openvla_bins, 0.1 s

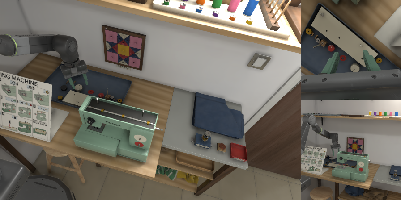R -363 -81 952, -1 70 72, -87 35 -34, 56. Base. Camera 892, 12 -63 -77

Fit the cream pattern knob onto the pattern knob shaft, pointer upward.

117 121 147 129 138 146 129 128 128 128
